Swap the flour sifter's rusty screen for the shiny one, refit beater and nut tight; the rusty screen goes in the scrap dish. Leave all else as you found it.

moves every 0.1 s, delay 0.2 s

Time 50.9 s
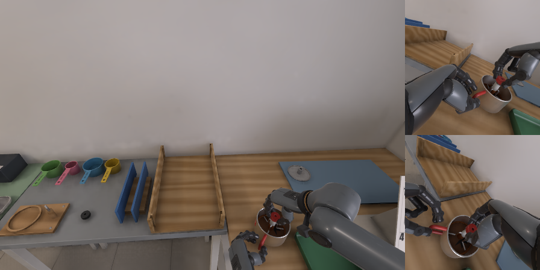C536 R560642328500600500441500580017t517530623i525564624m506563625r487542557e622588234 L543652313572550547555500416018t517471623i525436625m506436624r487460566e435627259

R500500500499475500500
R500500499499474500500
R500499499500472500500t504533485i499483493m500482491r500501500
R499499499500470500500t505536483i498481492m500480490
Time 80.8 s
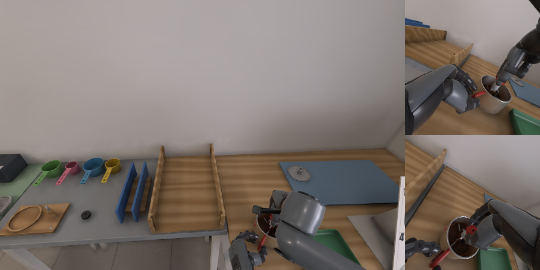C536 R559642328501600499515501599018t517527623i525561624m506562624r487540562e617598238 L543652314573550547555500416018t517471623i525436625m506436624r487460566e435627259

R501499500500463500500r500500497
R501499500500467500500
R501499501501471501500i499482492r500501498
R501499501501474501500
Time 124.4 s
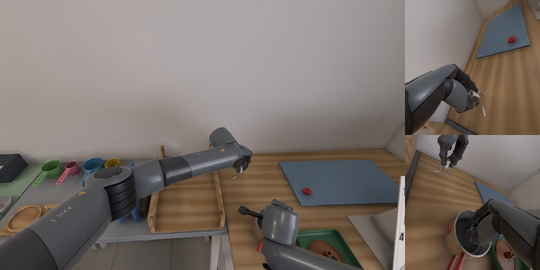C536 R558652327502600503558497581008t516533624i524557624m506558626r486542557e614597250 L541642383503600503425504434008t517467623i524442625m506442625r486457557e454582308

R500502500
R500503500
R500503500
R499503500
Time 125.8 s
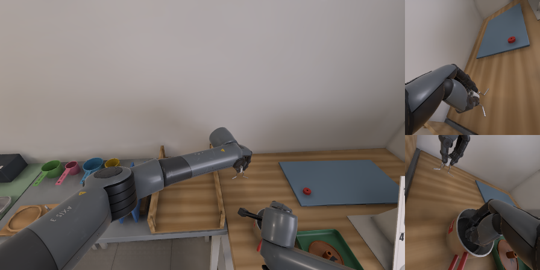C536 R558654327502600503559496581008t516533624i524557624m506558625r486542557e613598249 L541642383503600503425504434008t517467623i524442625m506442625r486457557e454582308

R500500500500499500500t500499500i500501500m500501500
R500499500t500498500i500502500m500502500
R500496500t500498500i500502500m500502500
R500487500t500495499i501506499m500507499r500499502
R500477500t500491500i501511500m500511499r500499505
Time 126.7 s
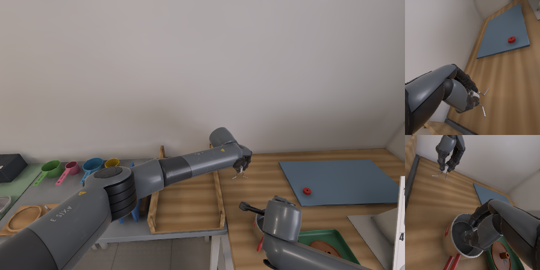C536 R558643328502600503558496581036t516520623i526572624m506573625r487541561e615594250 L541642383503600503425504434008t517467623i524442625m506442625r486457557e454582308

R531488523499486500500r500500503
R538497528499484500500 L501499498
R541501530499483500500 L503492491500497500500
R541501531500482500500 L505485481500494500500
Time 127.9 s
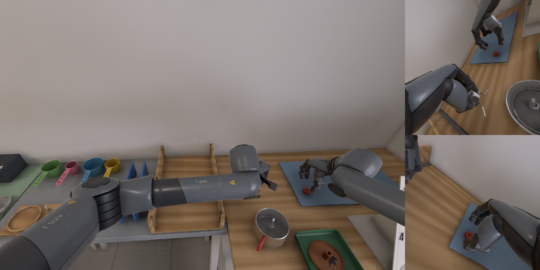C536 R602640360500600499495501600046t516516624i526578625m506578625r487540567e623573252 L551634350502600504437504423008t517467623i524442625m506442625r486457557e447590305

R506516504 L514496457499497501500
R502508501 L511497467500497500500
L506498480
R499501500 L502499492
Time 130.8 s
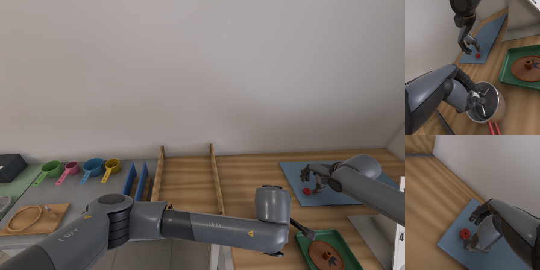C536 R607649364500600500488500599046t516516624i526578625m506578625r487540567e621577255 L558640328501600502442503418008t517467623i524442625m506442625r486457557e452596301

hold
L499503499
L499504500
L500500500
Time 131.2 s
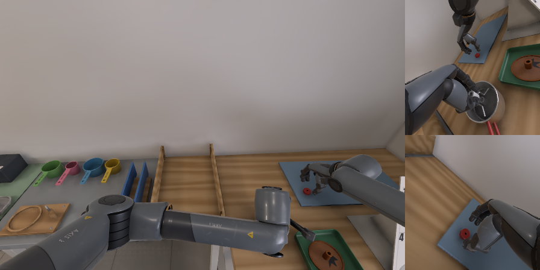C536 R607649364500600500488500599046t516516624i526578625m506578625r487540567e621577255 L559641328501600503442503418008t517467623i524443625m506442624r486457557e452597300

hold
hold
hold
hold
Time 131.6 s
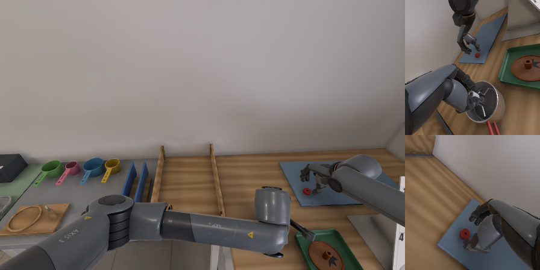C536 R607649364500600500488500599046t516516624i526578625m506578625r487540567e621577255 L559641328501600502442503418008t517467623i524443625m506442624r486457557e452597300

hold
hold
L501501501500500499500
L501501502
L499502502
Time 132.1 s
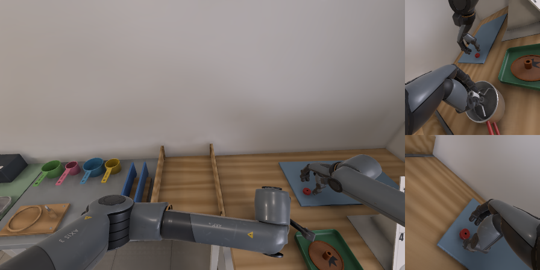C536 R607649364500600500488500599046t516516624i526578625m506578625r487540567e621577255 L559641328502600502442503418008t517467623i524443625m506442624r486457557e452597300

L497501501
L496500498
L498499496
L501500497
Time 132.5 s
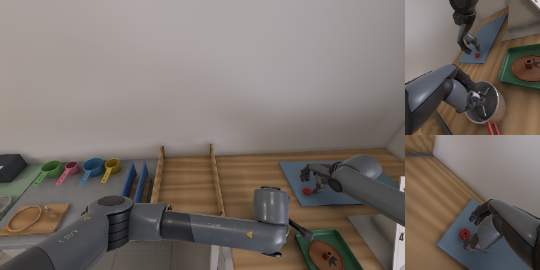C536 R607649364500600500488500599046t516516624i526578625m506578625r487540567e621577255 L558641328502600502442503418008t517467623i524443625m506442624r486457557e451597300

L504500499
L503500501
L501499502
hold
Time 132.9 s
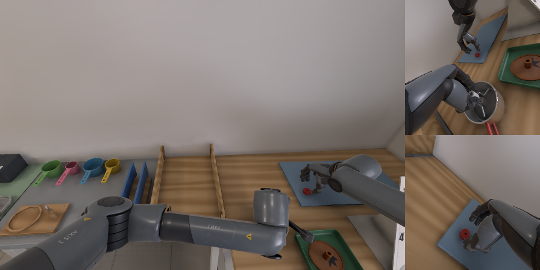C536 R607649364500600500488500599046t516516624i526578625m506578625r487540567e621577255 L559641328502600502442503418008t517467623i524443625m506442624r486457557e452597300

L499500500
L499502499
L499504500
L500505500
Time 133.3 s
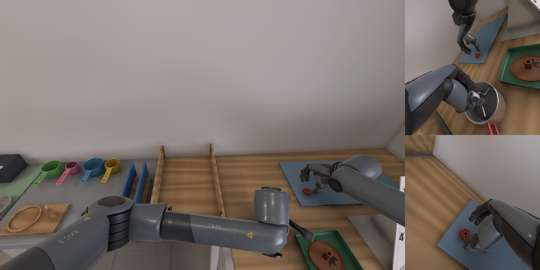C536 R607649364500600500488500599046t516516624i526578625m506578625r487540567e621577255 L559642328502600502442503418008t517467623i524443625m506442624r486457557e452597300

L500506500
L500506500
L500505500
L500505500
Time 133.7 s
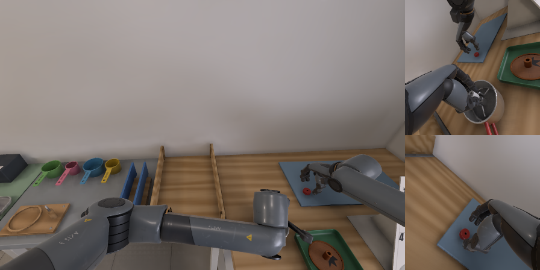C536 R607649364500600500488500599046t516516624i526578625m506578625r487540567e621577255 L558644328502600502442503418008t517467623i524443625m506442624r486457557e452598299

L499506500
L499505500
L500504500
L500503500
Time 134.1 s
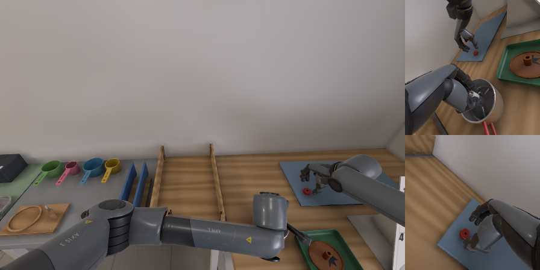C536 R607649364500600500488500599046t516516624i526578625m506578625r487540567e621577255 L558646328502600502442503418008t517467623i524443625m506442624r486457557e452599299

L500502500
L499502500
L499503500
L500504500
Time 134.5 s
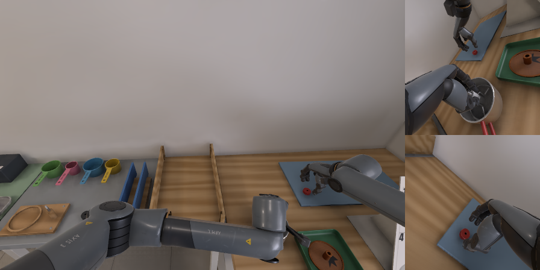C536 R607649364500600500488500599046t516516624i526578625m506578625r487540567e621577255 L559647328502600502442503418008t517467623i524443625m506442624r486457557e452599298

L500505500
L499506500500500500500
L499507500
hold
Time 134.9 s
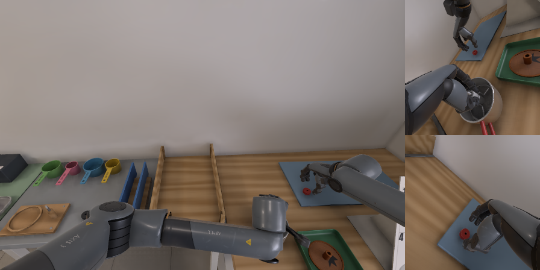C536 R607649364500600500488500599046t516516624i526578625m506578625r487540567e621577255 L559648328503600503442504418008t517467623i524443625m506442624r486457557e452600299

L500500500i500506498m500507497
hold
hold
hold
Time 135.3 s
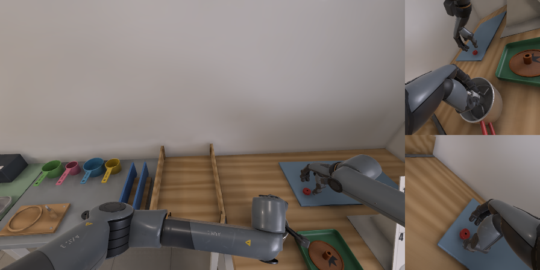C536 R607649364500600500488500599046t516516624i526578625m506578625r487540567e621577255 L559647328502600503442504418008t517467623i524443625m506442624r486457557e452600298

hold
hold
R500509501t501505500i500495500m500495500 Lt500493498i500503499m500504498
R500518501 L499501500500501500500t501500500i500500501m500501500
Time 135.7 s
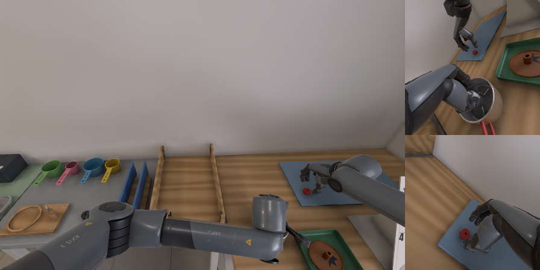C536 R607649364500600500488500599046t516516624i526578625m506578625r487540567e621577255 L559647328503600503442504418008t517467623i524443625m506442624r486457557e452600298

R499522500t501505500i499495500m500495500 Lt500501500i500499500m500499500
R500519501t500504500i499495500m500495500 L500501500500499500500t500502500i500499500m500499500
R500513500t500504500i499495500m500495500 L500500500t500502500i500498499m500498500
R500505500t500504500i499494500m500495500 L500497500t500502500i500497500m500497500
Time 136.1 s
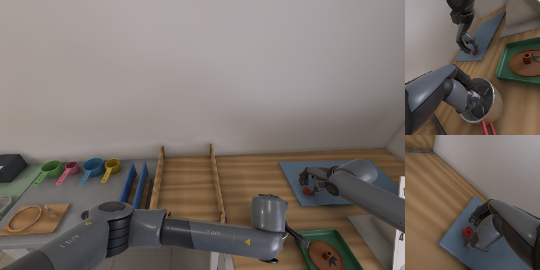C536 R607656364500600500488500599036t517520624i526572625m506573625r487540567e619581256 L558647328503600503442504419011t517469623i525442625m506441625r486457557e452600298

Rt500504500i499494500m500494500 L500487500t500509500i501489500m500489500r500501504
Rt500504500i499494500m500494500 L499477499t500514500i501484500m500485500r500502506
Rt500504500i499494500m500494500 L497473498500497497500t500513500i501485500m500485500r500502507
Rt500504500i499494500m500494500 L495475496499492492500t500507500i501490500m500491500r500501505
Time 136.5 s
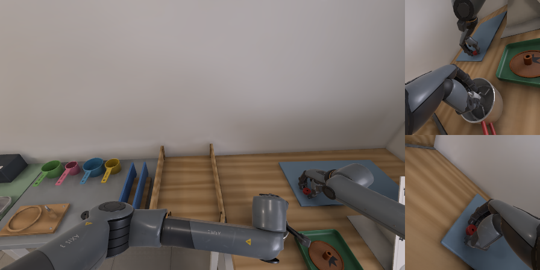C536 R607658365500600500488500599025t517525624i525565625m506566625r487540567e619582256 L558644328503600503443504418023t517475623i525435625m506434625r487458559e452599299

Rt500501500i500498500m500499500 L492484492499487487500r500500504
Rt501511497i500495498m500495497r500500499 L489494490499484483500
Rt502523493i499490496m500491495r500500497 L488499488499482482500r500500502e479523480
Rt503530489i499486494m500486493 L488501488499481481500
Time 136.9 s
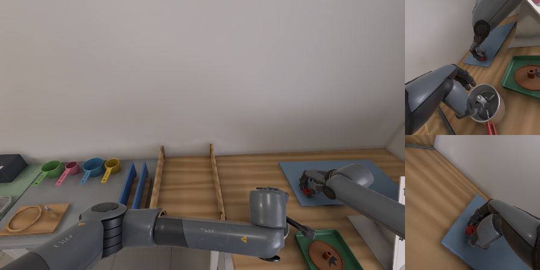C536 R607658365500600500488500599021t517525624i525561625m506563626r487540567e619582256 L556635326517599503456510411045t517484623i526422625m506422625r487460565e445604295

Rt503528490r500500497 L488501488500482481500
Rt503528490i499486495m500485494r500500497 L488501488500482481500
Rr500500497 L489501487499481481500
Rr500500497 L489502487499481481500e491520469
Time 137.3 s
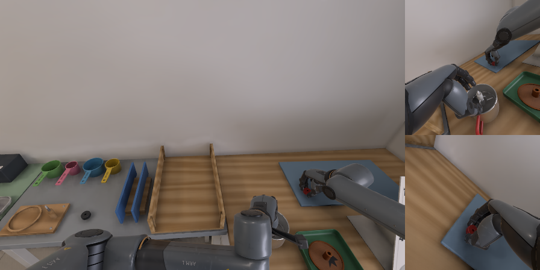C536 R607658365500600500488500599017t517528623i525560624m506563624r487541563e619582256 L551635321542590511486518403046t517484623i526422625m506422625r487460567e438614284

L489501487499482481500e492517469
Rr500500497 L489502487499482480500e494517468
L490502487499482480500e497516468
L490502487499481481500e500514469
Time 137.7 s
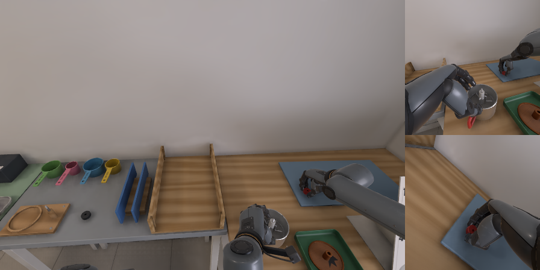C536 R607658365500600500488500599017t517528623i525560625m506563625r487541560e619582256 L546635316564573526522514404046t517484623i526422625m506422625r487460567e434623270

Rr500501498 L490504488499482482500
L491508488500483483500
L494516492500488488500
Rr500502499 L497521496500494494500
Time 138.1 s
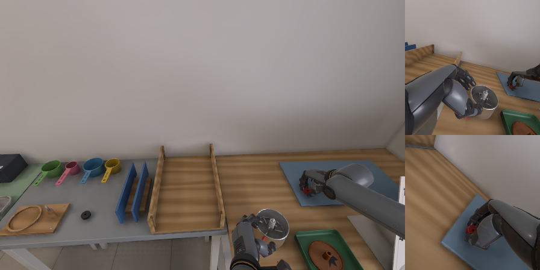C536 R607658365500600500488500599017t517528623i525560625m506563625r487541557e619582256 L542636311572554543550503413046t517484623i526422625m506422625r487460567e434628257

L499516499
L500507500
L500502500
hold
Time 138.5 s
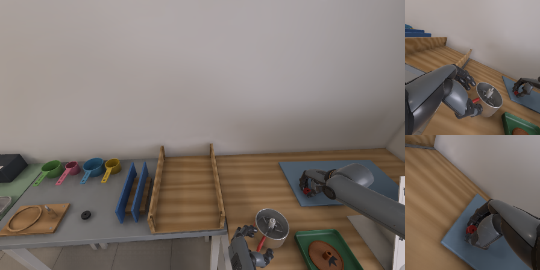C536 R607658365500600500488500599017t517528623i525560625m506563625r486543556e619582256 L542642310572550547555500416046t517484623i526422625m506422625r487460567e434629253

hold
R497489498500494500500 L502510502500498499500t500495500i499506500m500506500e505500502
R495477496500488500500 L505521504499496499500t500489501i499511500m500511500e510501501
R494466495500483500500 L506524504t500488500i499512500m500512500e511501500
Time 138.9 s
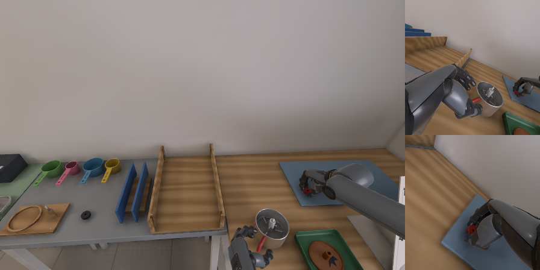C536 R606656364500600500485500599017t517528623i525560625m506563625r486543556e619580256 L542644310572550548556500417044t517484623i526423625m506423625r487460567e435629254

R492462494500479500500 L505521503500498500500t500490500i499506500m500505500e508501500
R489465492500476500500 L502513502t500496500i500504500m500505500
R486473490499475500500 L500506502t500501500m500501500
R483484488499473500500 Lt501495499i500505499m500505499r500500499
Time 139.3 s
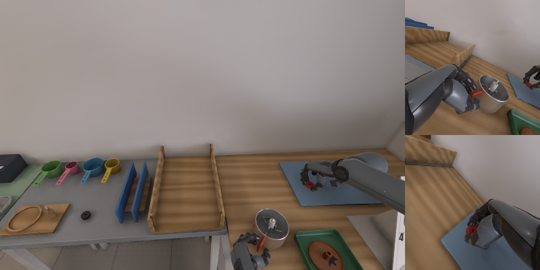C536 R602641361500600501453500588017t517528623i525560625m506563625r486543556e622572255 L544653312571550551558500419021t517472624i525434625m506434625r487460567e438629254

R480492486500472500500 Lt500499500i500501500m500501500r500501500
R479497485500472500500 L500500500t500495499i500503499m500503499r500500499
R479498485499472500500 Lt500501500i500499500m500499500r500500501
R479497485499472500500 Lt500501500
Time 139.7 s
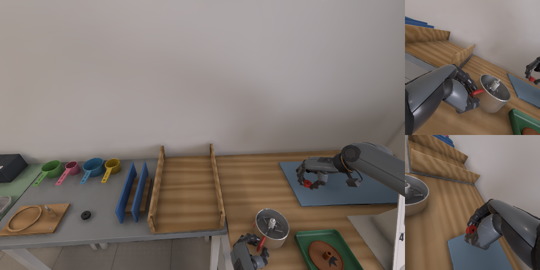C536 R594638355501600501421500562017t517528623i525560625m506563625r486543556e622571256 L544653312570550550558499419015t517469623i525437624m506437624r487460566e438629254

R479497485499473500500 L500500500
R479498485499473500500e494501511
R479499484499472501500
R479498484500472500500
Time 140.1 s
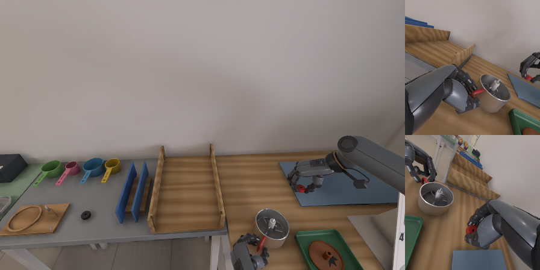C536 R585637348500600500403500525017t517528623i525560625m506563625r486543556e620573259 L544653312570550550558500419018t517470623i525436624m506436624r487460567e439629254

R479498484500472500500
R479498485499472500500
R479498485499472500500
R479498485499473499500
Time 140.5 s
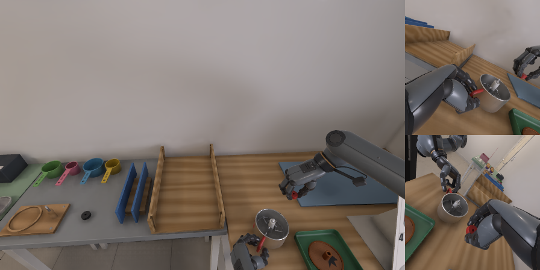C536 R577636343500600500401500489017t517528623i525560625m506563625r486543556e617575264 L544653312570550550558500419018t517470623i525436624m506436624r487460567e439629254

R479498485500473499500e491500514
R479499485500472500500e491499513
R480498484499473500500
R480498485499474500500
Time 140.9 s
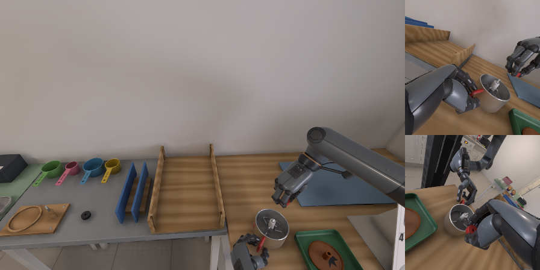C536 R568636336500600501414500449017t517528623i525560625m506563625r486543556e613575270 L544653312570550550558500419018t517470623i525436624m506436624r487460567e439629254

R481498486500474500500
R483499488500478500500
R487499491500484499500
R493499494499491499500
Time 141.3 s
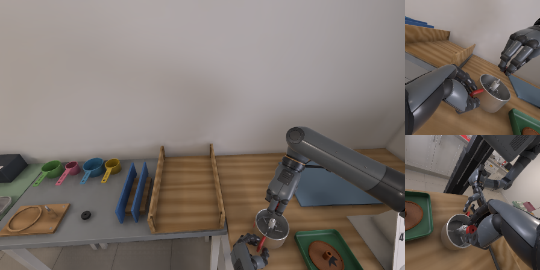C536 R560635330500600500439500421017t517528623i525560625m506563625r486543556e609576274 L544653312570550550558499419018t517470623i525436624m506436624r487460567e439629254

hold
R499500499
R499500500500500500500
hold
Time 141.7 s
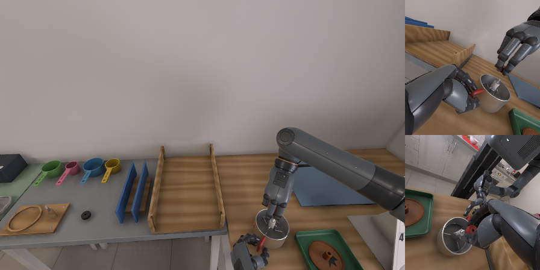C536 R558635329501600500445500416017t517528623i525560625m506563625r486543556e608576275 L544653312570550550558499419018t517470623i525436624m506436624r487460567e439629254

R500500500
hold
R501501498
R502502496500500501500
R502502495
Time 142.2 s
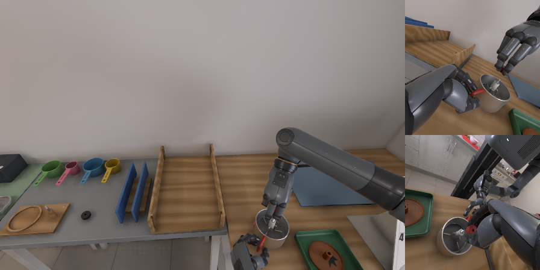C536 R558635329501600500446500416017t517528623i525560625m506563625r486543556e608576275 L544653312571550550558499419018t517470623i525436624m506436624r487460567e439629254

R502502495
R502502495
R501503497
R500505499
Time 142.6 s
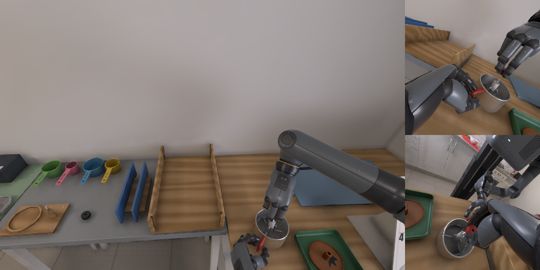C536 R559636326500600500446499416017t517528623i525560625m506563625r486543556e609577273 L544653312570550550558499419018t517470623i525436624m506436624r487460567e439629254

R500506500
R500505500
R500504500
R500504500
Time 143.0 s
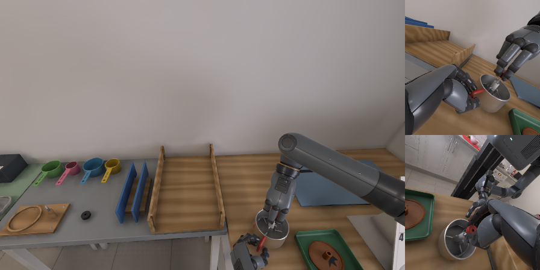C536 R559638326500600500446499416017t517528623i525560625m506563625r486543556e609578273 L544653312570550550558499419018t517470623i525436624m506436624r487460567e439629254

R500503500501500500500
R500503500
R500502500
R500502500
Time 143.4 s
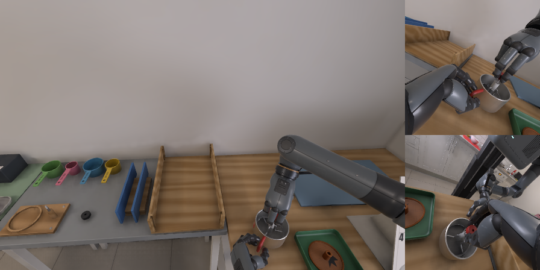C536 R559639326500600500446500416017t517528623i525560625m506563625r486543556e609578273 L544653312570550550558499419018t517470623i525436624m506436624r487460567e439629254

R500503500
R500503500
R499503500
R499503499
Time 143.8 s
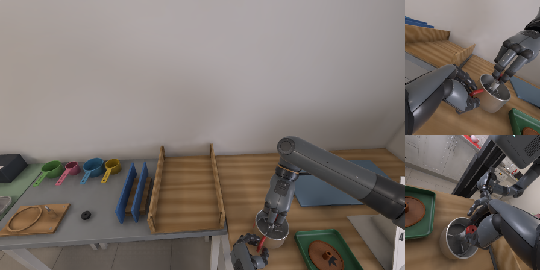C536 R559641326500600500446500416017t517528623i525560625m506563625r486543556e609579273 L544653312570550550558499419018t517470623i525436624m506436624r487460567e439629254

R500502499
R500502500
R500503500
R500500500
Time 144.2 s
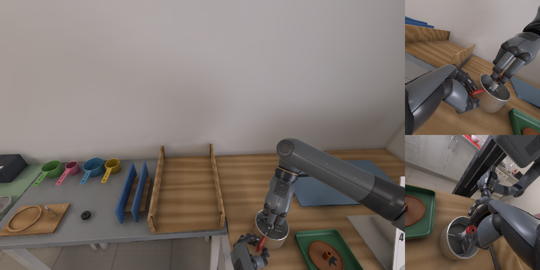C536 R559642326500600500446500416017t517528623i525560624m506562625r486543556e609579273 L544653312570550550558499419018t517470623i525436624m506436624r487460567e439629254

hold
hold
hold
hold
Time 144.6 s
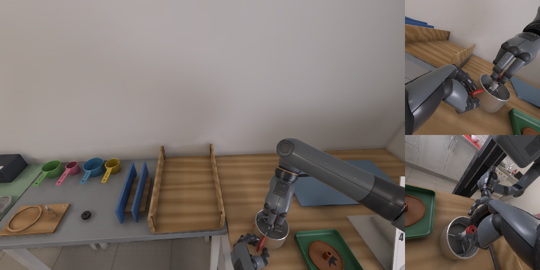C536 R559642326500600500446500416017t517528623i525560624m506562625r486543556e609579273 L544653312570550550558500419018t517470623i525436624m506436624r487460567e439629254

hold
R500500500500503500500
R500500500499506500500t504537484i499483493m500481490
R500500500499510500500t505539482i499482492m500480489
R500500500500513500500i499481492
R500500500501517500500
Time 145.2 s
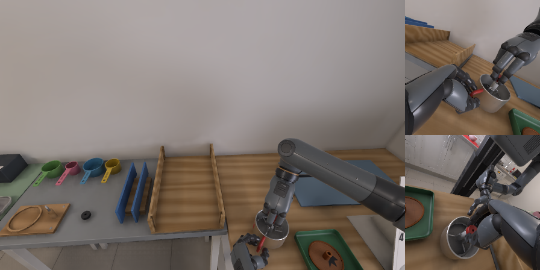C536 R559642326500600499438499421017t516528623i525560624m506562625r486543556e610579272 L544653312570550550558499419018t517470623i525436624m506436624r487460567e439629254

R500500500500523500500
R500500500500534500500
R500500499500544500500e522493468
R501500499500546500500
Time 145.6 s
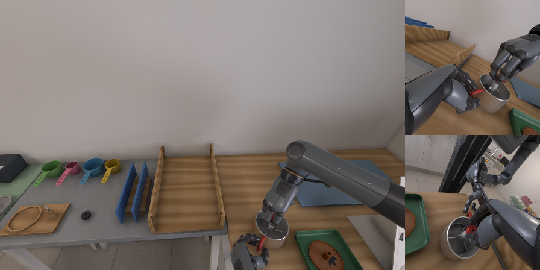C536 R559642326500600500419500442017t516528623i525560624m506562625r486543556e615579265 L544653312571550550558499419018t517470623i525436624m506436624r487460567e439629254

R501500499500543501500
R500500499501539501500
R500500500501535500500
R500500500500531500500
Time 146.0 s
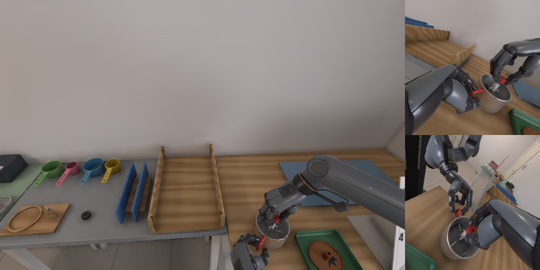C536 R559642326500600499400500504017t516528623i525560624m506563625r486543556e623575251 L544653312571550550558500419018t517470623i525436624m506436624r487460567e439629254

R500500500500529500500e508487483
R500500499500526500500
R500500499500524500500
R499500499501523500500
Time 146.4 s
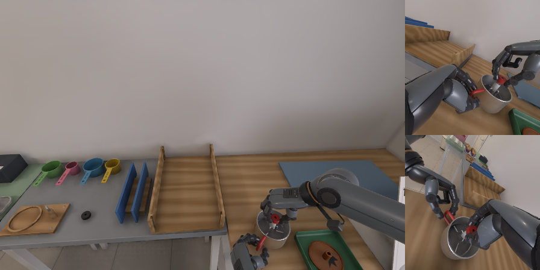C536 R559642326500600499414501552017t516528623i525560624m506563625r486543556e626570243 L544653312571550550558499419018t517470623i525436624m506436624r487460567e439629254

R499500499501522500500
R499500500500523501500
R499500500500525500500
R499500500500527500500
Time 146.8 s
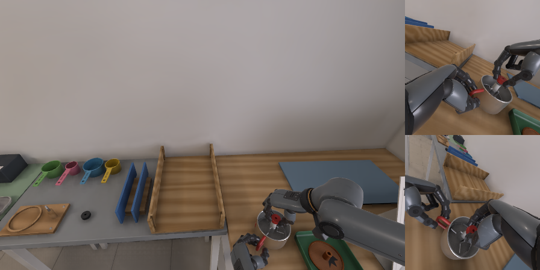C536 R559642325500600500434500575017t516528623i525560624m506563625r486543556e627573238 L544653312571550550558499419018t517470623i525436624m506436624r487460567e439629254

R499500500500530500500
R499501500500534500500
R499501500500538499500
R499501500500541499500
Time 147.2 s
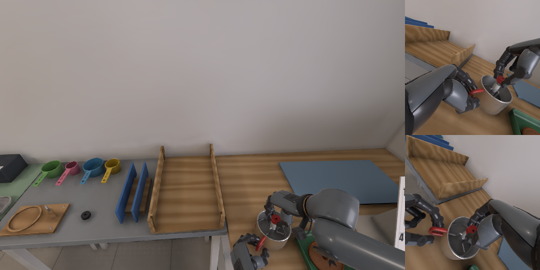C536 R558642326500600499471501596017t516528623i525560624m506563625r486543556e624584235 L544653312570550550558499419018t517470623i525436624m506436624r487460567e439629254

R499501500500544500500
R499501500500546500500
R499501500499544499500t507539482e466535526
R498501500499532499500
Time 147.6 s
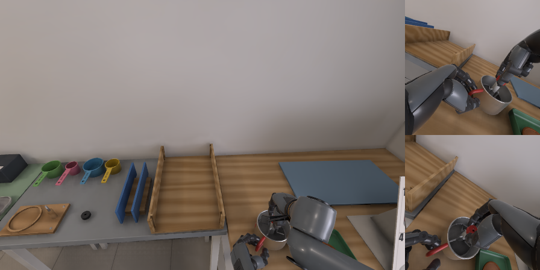C536 R558642326499600500532500595017t516528623i525560624m506563625r486543556e613602240 L544653312570550550558499419018t517470623i525436624m506436624r487460567e439629254

R498501499499517499500
R499500499
hold
hold
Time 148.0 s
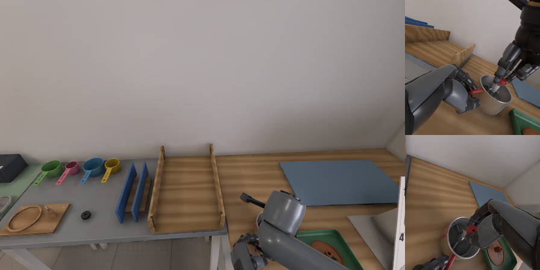C536 R558642326500600500567500574017t517528623i525560624m506563624r486543556e606608245 L544653312570550550558499419018t517470623i525436625m506436624r487460567e439629254

Rt503521494i499490497m500489496
R500501500500499500500t499500500i500499500m500499500
R500501500500496500500t500499500i500501500m500501500
R500501499500491500500t500499500i500502500m500502500
R500501499500477500500t500499499i500502499m500502499
